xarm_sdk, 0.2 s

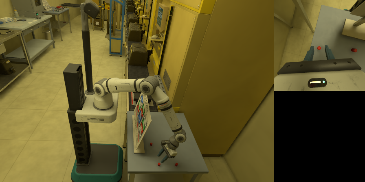R 497 -374 84, -39 -13 -91, -35 94 2, 38. Base. Camera 209 -997 1048, 9 82 -56, 99 -3 10
arm.set_servo_cartesian([497.2, -374.1, 84.1, 178.9, -24.6, -158.8])
arm.set_gripper_position(291)
base.move(0.0, 0.0, 0.0)

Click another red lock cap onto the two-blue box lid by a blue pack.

arm.set_servo_cartesian([498.4, -376.5, 66.8, 179.4, -24.5, -159.0])
base.move(0.2, 0.0, 0.0)
